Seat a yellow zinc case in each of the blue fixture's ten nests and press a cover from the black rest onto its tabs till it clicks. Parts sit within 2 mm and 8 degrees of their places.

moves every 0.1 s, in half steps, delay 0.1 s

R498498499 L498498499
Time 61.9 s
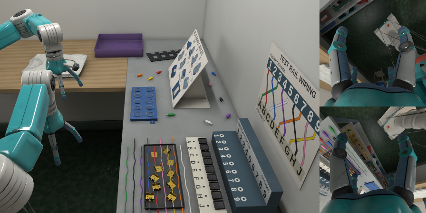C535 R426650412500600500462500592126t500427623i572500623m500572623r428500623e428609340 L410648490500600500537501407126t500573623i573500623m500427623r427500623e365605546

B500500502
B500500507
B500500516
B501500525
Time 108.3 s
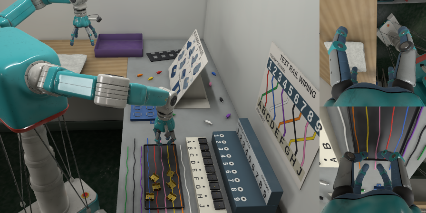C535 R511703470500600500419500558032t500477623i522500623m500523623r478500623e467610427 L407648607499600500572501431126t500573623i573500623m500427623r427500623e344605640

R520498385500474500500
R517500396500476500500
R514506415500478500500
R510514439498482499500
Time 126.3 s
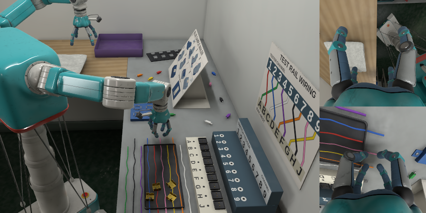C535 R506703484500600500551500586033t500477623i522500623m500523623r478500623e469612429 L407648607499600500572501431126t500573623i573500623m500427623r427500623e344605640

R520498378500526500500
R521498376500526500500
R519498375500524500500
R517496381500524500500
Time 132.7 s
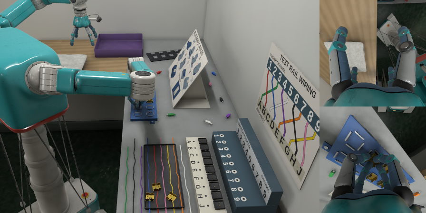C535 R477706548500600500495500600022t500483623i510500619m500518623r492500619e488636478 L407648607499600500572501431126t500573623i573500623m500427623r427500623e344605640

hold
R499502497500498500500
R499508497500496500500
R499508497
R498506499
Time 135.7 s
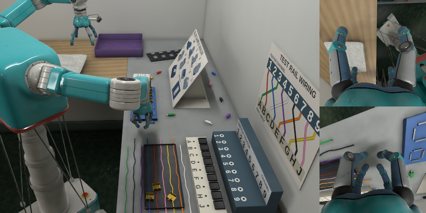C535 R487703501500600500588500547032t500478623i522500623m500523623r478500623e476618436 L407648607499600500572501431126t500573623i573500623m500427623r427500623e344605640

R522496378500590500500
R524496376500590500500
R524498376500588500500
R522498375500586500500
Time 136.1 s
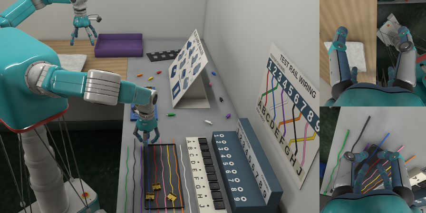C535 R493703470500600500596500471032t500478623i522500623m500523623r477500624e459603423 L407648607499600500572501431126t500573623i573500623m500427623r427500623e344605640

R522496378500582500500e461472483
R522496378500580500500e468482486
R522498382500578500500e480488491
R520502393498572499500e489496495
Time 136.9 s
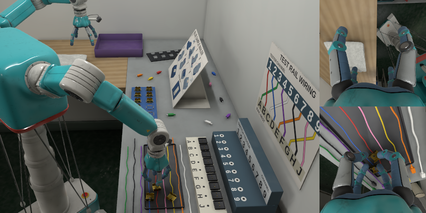C535 R502705427500600501523501403032t500478623i522500623m500523623r477500624e452599419 L407648607500600500572501431126t500573623i573500623m500427623r427500623e344605640

hold
hold
R500498500
hold
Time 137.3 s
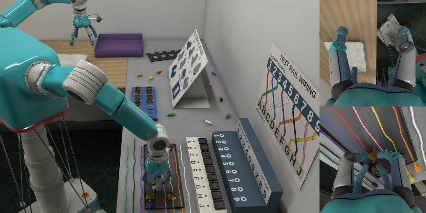C535 R503707426500600500520500402032t500478623i522500623m500523623r477500624e453600420 L407648607500600500572501431126t500573623i573500623m500427623r427500623e344605640

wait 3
R500510500500498500500
R499522502
R500520500
R500512500
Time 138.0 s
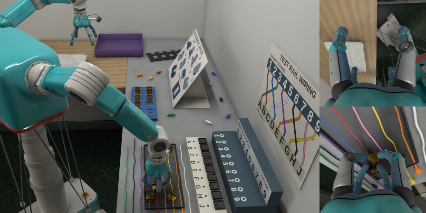C535 R503711426500600500521500402032t500478623i522500623m500523623r477500624e456602420 L407648607500600500572501431126t500573623i573500623m500427623r427500623e344605640

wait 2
R498498499
hold
Rt500504500i496500500m500495500r505500500
Rt500505500r506500500
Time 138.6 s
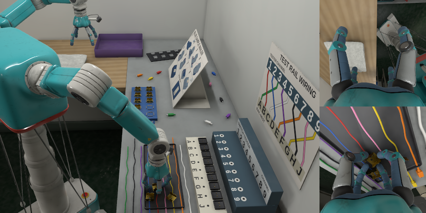C535 R503712426500600500521500402032t500478623i522500623m500523623r477500624e456602420 L407648607499600500572501431126t500573623i573500623m500427623r427500623e344605640

Rt500505500i496500500m500494500r506500500
Rt500504500i495500500r504500499
Rt500502499i497500499m500496498r504500498
Rt500506497i493500497m500491495r508500496
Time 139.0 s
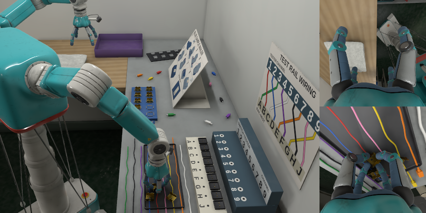C535 R503712426500600500521500402023t500482624i518500623m500519624r483500624e456602420 L407648607500600500572501431126t500573623i573500623m500427623r427500623e344605640

R500496500
R500484500t500507497i495500498m500491496r506500498
R499470502500494500500
R497458519500472500500
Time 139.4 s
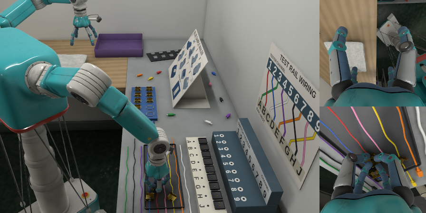C535 R503710426500600500521500402022t500482623i511500620m500518623r491500620e454601420 L407648607499600500572501431126t500573623i573500623m500427623r427500623e344605640

R497452544500446500500
R494466576500432500500
R492486605500426500500
R490496621499422502500
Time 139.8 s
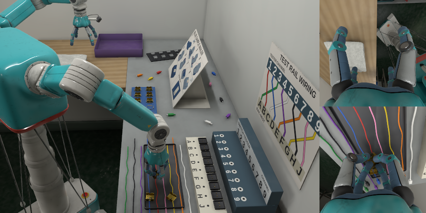C535 R501702439500600500560500420022t500483623i510500620m500518623r492500620e453598420 L407648607500600500572501431126t500573623i573500623m500427623r427500623e344605640

R491498624499420502500
R491498627502416501500
R491498624502414501500
R491498627500412500500
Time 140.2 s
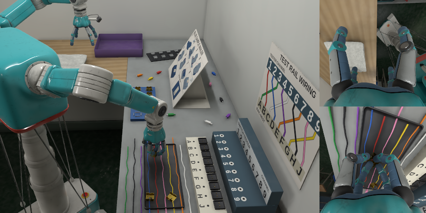C535 R499702467500600500596500471022t500483623i510500620m500518623r492500620e462606424 L407648607500600500572501431126t500573623i573500623m500427623r427500623e344605640

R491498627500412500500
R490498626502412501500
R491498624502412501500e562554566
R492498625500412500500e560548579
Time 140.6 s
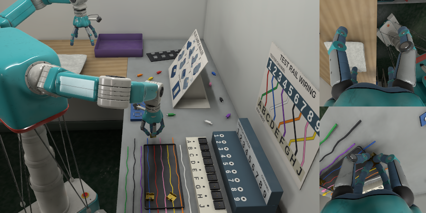C535 R497702495499600500593501538022t500483623i510500620m500518623r492500620e476618436 L407648607500600500572501431126t500573623i573500623m500427623r427500623e344605640

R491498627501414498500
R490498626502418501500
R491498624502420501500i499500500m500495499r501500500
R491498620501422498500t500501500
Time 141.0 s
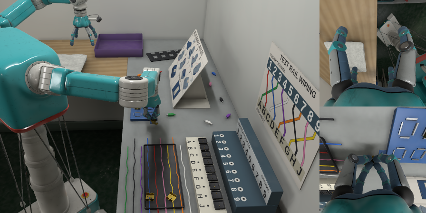C535 R495702523499600500551500586008t500489621i510500620m500510620r492500620e486629457 L407648607500600500572501431126t500573623i573500623m500427623r427500623e344605640

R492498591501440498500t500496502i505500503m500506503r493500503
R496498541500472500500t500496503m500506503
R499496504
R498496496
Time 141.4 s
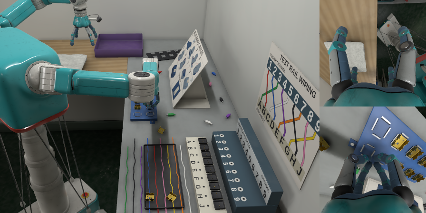C535 R494702539500600500518500598014t500486622i513500622m500513622r488500622e488632468 L407648607499600500572500431126t500573623i573500623m500427623r427500623e344605640

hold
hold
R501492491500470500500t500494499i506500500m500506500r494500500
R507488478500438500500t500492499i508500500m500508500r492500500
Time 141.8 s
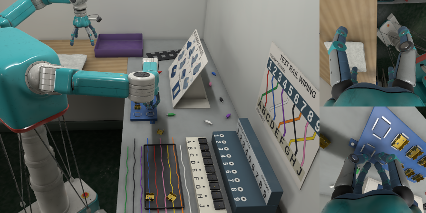C535 R494702539500600500518500598017t500485623i515500623m500515623r486500623e488632468 L407648607499600500572501431126t500573623i573500623m500427623r427500623e344605640

R514490458500424500500t500494500
R520494441500418500500
R529496421502412501500
R534496407502412501500
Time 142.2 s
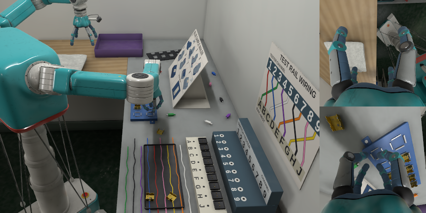C535 R498701529500600500457500590031t500478623i522500623m500522623r478500623e486629457 L407648607499600500572501431126t500573623i573500623m500427623r427500623e344605640

R534500403500414500500
R531508412500418500500
R524520436500434500500
R514530461500454500500
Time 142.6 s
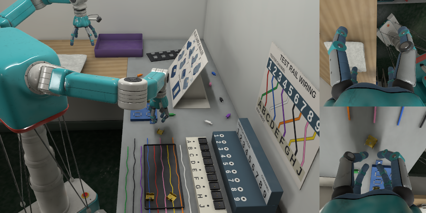C535 R505702511500600500415500553032t500478623i523500623m500523623r478500623e482625446 L407648607500600500572501431126t500573623i573500623m500427623r427500623e344605640

R507528483500474500500
R501518496e502502504
hold
hold
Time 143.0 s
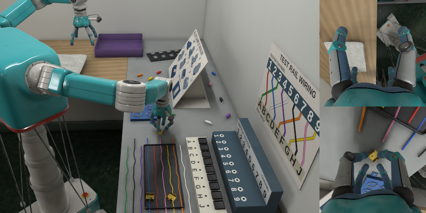C535 R507708506500600500405500533032t500478623i523500623m500523623r478500623e481625444 L407648607500600500572501431126t500573623i573500623m500427623r427500623e344605640

R498498499
hold
hold
R497512501500502500500
R494526501500504500500
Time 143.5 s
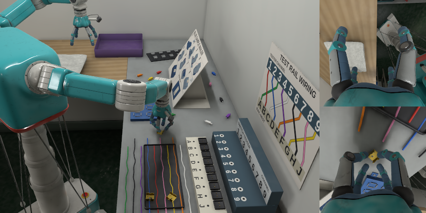C535 R507709506500600500406500533032t500478623i523500623m500523623r478500623e481626444 L407648607500600500572501431126t500573623i573500623m500427623r427500623e344605640

R496522499
R498510499
hold
hold
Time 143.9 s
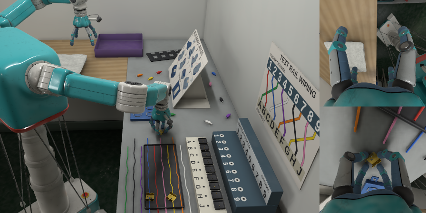C535 R506713506500600500406500535032t500478623i523500623m500523623r478500623e482628445 L407648607499600500572501431126t500573623i573500623m500427623r427500623e344605640

hold
Rt500505500i496500500m500495500r504500500
hold
Rt500505500i496500500m500495500
Rt500504500i495500500m500495500r504500500
Rt500502499i499500500m500497499r501500500
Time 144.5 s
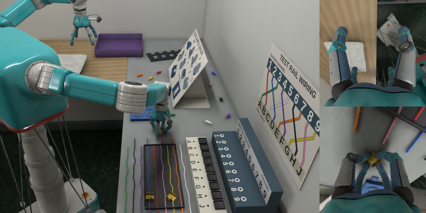C535 R506713506500600500406500534024t500482624i519500623m500519624r481500623e482628445 L407648607499600500572501431126t500573623i573500623m500427623r427500623e344605640

Rt500505497i495500497m500492496r505500497
Rt500506497i494500497m500491496r506500497
Rt500507497i494500497m500491496r506500497
R498492499r504500499
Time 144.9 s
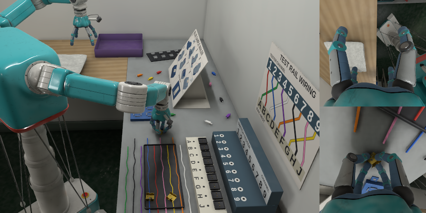C535 R506713506500600500406500534022t500483623i513500621m500518623r487500620e482628445 L407648607499600500572501431126t500573623i573500623m500427623r427500623e344605640

R498480499
R498464506500512500500i499500500
R494450515500534500500
R488452540500554500500
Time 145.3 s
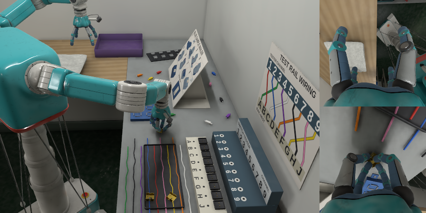C535 R506707507500600500409500541022t500483623i511500620m500518623r489500620e481625445 L407648607499600500572501431126t500573623i573500623m500427623r427500623e344605640

R477470574498564499500
R469486600498570499500
R467494610500574500500e528528584
R467498606500572500500e523522588
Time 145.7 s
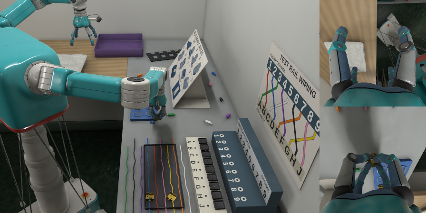C535 R501702525500600500440500580022t500483623i511500620m500518623r489500620e486630458 L407648607499600500572501431126t500573623i573500623m500427623r427500623e344605640

R470498598500570500500
R473500583500562500500
R480506566501548498500
R486512542501530498500
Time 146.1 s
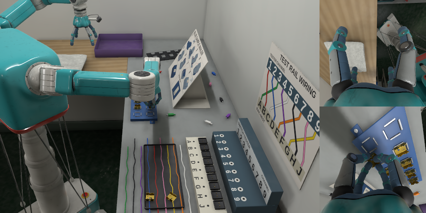C535 R494703545500600500485500599022t500483623i511500620m500518623r490500620e488634475 L407648607499600500572501431126t500573623i573500623m500427623r427500623e344605639

R494514515
R499510502
R498504499500500500500
hold
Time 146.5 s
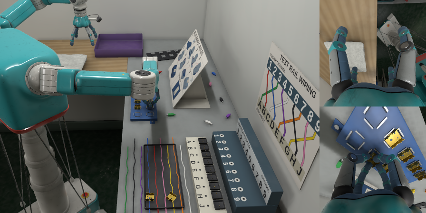C535 R493706549500600500494500600022t500483623i511500620m500518623r490500620e488636478 L407648607499600500572501431126t500573623i573500623m500427623r427500623e344606639

hold
hold
hold
R498502496
R497508498500502500500
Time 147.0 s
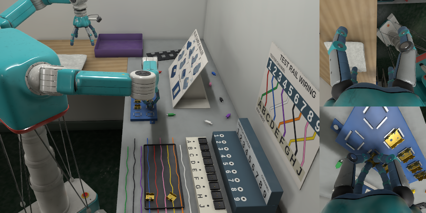C535 R493706549500600500494500600022t500483623i511500620m500518623r490500620e488636478 L407648607499600500572501431126t500573623i573500623m500427623r427500623e344606639

R498508499
R498508499
R498506499
R498502499
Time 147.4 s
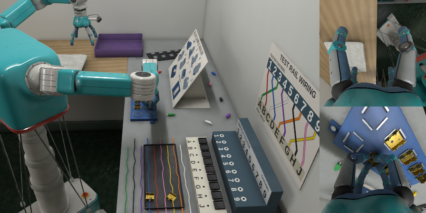C535 R493708549500600500495500600022t500483623i511500620m500518623r490500620e488638478 L407648607499600500572501431126t500573623i573500623m500427623r427500623e344606639

hold
hold
Rt500503499m500495498
Rt500501500m500500501
Rt500499500i502500500m500502500r498500500
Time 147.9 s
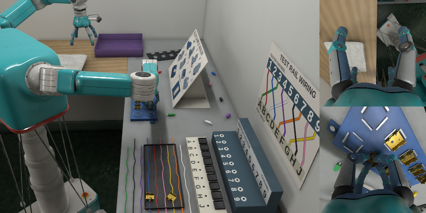C535 R493708549500600500495500600022t500482623i511500620m500518623r490500620e488638478 L407648607499600500572501431126t500573623i573500623m500427623r427500623e344606639

Rt500498499i503500500m500503500r497500500
Rt500496499i505500500m500504499r495500500
Rm500504500
Ri505500501r495500501
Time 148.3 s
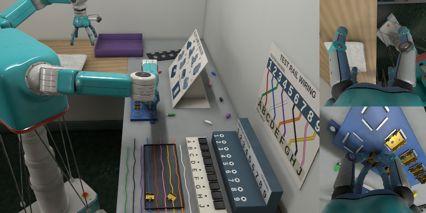C535 R493709549500600500495500600029t500479623i514500620m500521623r486500620e488638478 L407648607499600500572501431126t500573623i573500623m500427623r427500623e344606639

Ri505500502r494500502
R499490497i506500503r494500503
R499478497
R500472483
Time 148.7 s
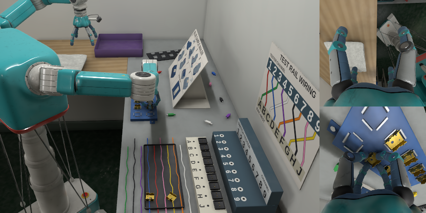C535 R493707549500600500495500600032t500477623i520500622m500523623r480500622e488637478 L407648607499600500572501431126t500573623i573500623m500427623r427500623e344606639

R499472456i502500501r498500501
R500480425
R501488402500502500500
R502494386
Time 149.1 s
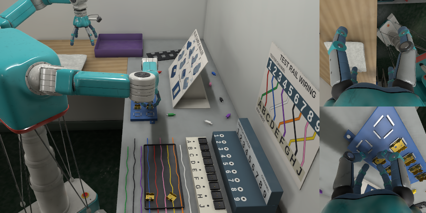C535 R493703537500600500495500600032t500477623i522500623m500523623r478500623e487632463 L407648607499600500572501431126t500573623i573500623m500427623r427500623e344606639

R501498377500502500500
R499498376
R501496377500502500500
R501496377
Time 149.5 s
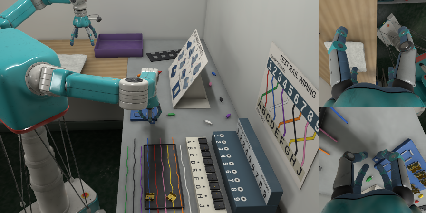C535 R494703513501600500496500600032t500477623i522500623m500523623r478500623e482625446 L407648607499600500572501431126t500573623i573500623m500427623r427500623e344606639

R502498376499502502500
R502498376
R504496377500502500500
R502496379500504500500
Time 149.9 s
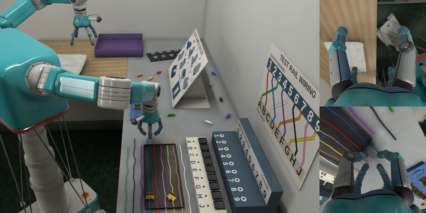C535 R495703483500600500498500600032t500477623i522500623m500523623r478500623e465609426 L407648607499600500572501431126t500573623i573500623m500427623r427500623e344606639

R501498377
R501498377500502500500
R502496376
R504496377500502500500
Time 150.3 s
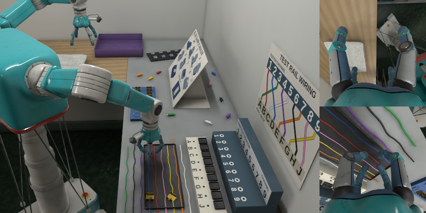C535 R496703455500600500500500600032t500477623i522500623m500523623r478500623e453599421 L407648607499600500572501431126t500573623i573500623m500427623r427500623e344606639

R504498377
R503498381500502500500
R503498389
R501504406
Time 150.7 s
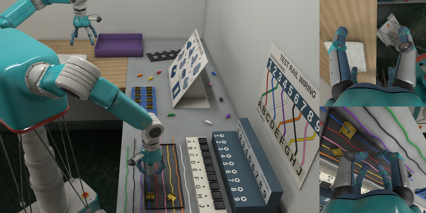C535 R497703429500600500502500600032t500477623i522500623m500523623r478500623e448596419 L407648607499600500572501431126t500573623i573500623m500427623r427500623e344606639

R500512428
R500516454500500500500
R499516480
R499512497
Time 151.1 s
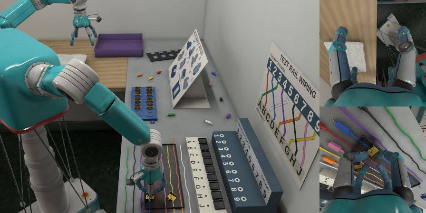C535 R498706415500600500502500600032t500477623i522500623m500523623r478500623e449599418 L407648607500600500572501431126t500573623i573500623m500427623r427500623e344606639

R500504500
hold
hold
hold
hold
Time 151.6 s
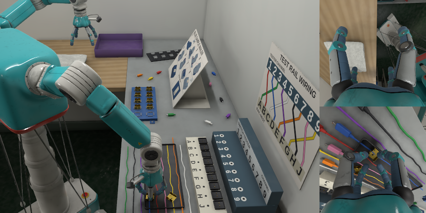C535 R498707415500600500502500600032t500477623i522500623m500523623r478500623e450599418 L407648607500600500572501431126t500573623i573500623m500427623r427500623e344606639

hold
Ri498500500r502500500
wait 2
Ri498500500r502500500
hold
Ri498500500r502500500
hold
Ri498500500r502500500
hold
Ri498500500r502500500
hold
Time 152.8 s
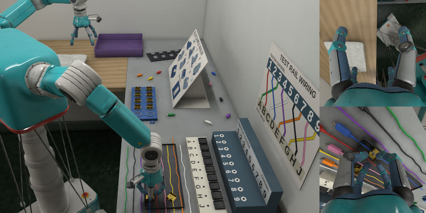C535 R498707415500600500502500600032t500477623i517500623m500523623r483500623e450599418 L407648607500600500572501431126t500573623i573500623m500427623r427500623e344606639

Ri498500500r502500500
R498500499
R498512499i498500500r502500500
R499522497
R499518497i498500500r502500500
R498510499
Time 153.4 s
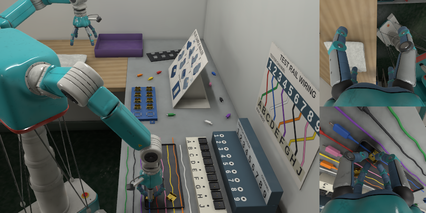C535 R498710415500600500502500600032t500477623i515500623m500523623r485500623e451600418 L407648607500600500572501431126t500573623i573500623m500427623r427500623e344606639

R497504501i498500500r502500500
hold
Ri498500500r502500500
hold
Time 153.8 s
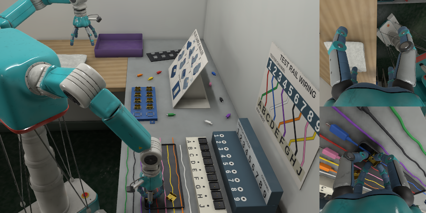C535 R498712415500600500502500600032t500477623i512500623m500523623r488500623e452601418 L407648607500600500572501431126t500573623i573500623m500427623r427500623e344606639

Ri498500500r502500500
hold
Rt500504501i503500500m500496501r497500500
hold
Rt500505500m500495500
Rt500502499i500500499m500497499r500500499
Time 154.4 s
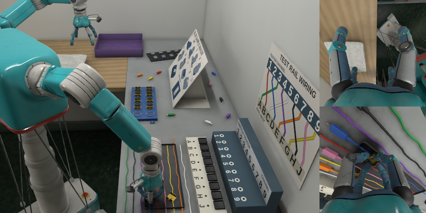C535 R498712415500600500502500600025t500481624i514500623m500520624r486500623e452601418 L407648607500600500572501431126t500573623i573500623m500427623r427500623e344606639

R501490498t500505497i490500496m500492496r510500496
R500478500t500506497i489500496m500491496r511500496
R498464511
R494454527500498500500
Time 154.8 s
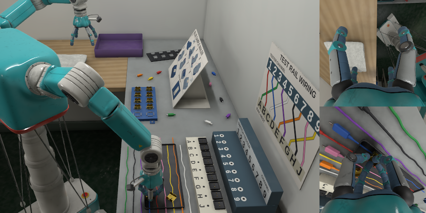C535 R498708416500600500502500600022t500482623i506500620m500518623r494500620e450599418 L407648607499600500572501431126t500573623i573500623m500427623r427500623e344606639

R489458555
R486476589500498500500
R485490611e507492504
R484496620500498500500e517502504
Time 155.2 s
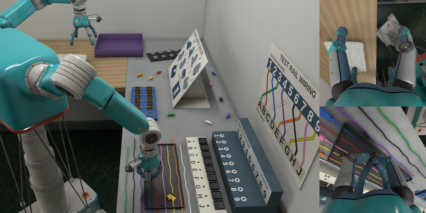C535 R495702434500600500500500600022t500483623i505500620m500518623r494500620e447595419 L407648607499600500572501431126t500573623i573500623m500427623r427500623e344605639

R484498624
R479500624500498500500
R481500625
R482498623502498501500
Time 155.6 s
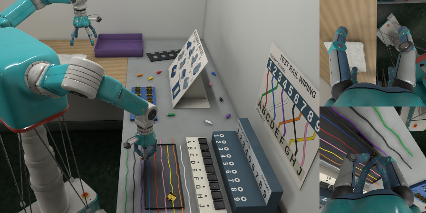C535 R490702461500600500498500600022t500483623i505500620m500518623r494500620e455599421 L407648607499600500572501431126t500573623i573500623m500427623r427500623e344605640

R482498623
R482498623500498500500
R482498623
R482498623
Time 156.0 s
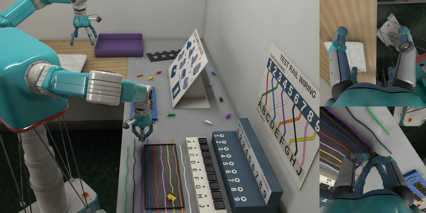C535 R487702485500600500497500600022t500483623i505500620m500518623r494500620e465608426 L407648607500600500572501431126t500573623i573500623m500427623r427500623e344605640

R482498623500498500500
R482498623e564566584
R483498619
R483498611500498500500
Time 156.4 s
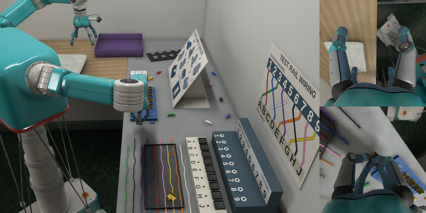C535 R482702516500600500496500600022t500483623i505500620m500518623r494500620e482626447 L407648607500600500572501431126t500573623i573500623m500427623r427500623e344605640

R484502595
R487508576503498499500
R492512548
R495514521
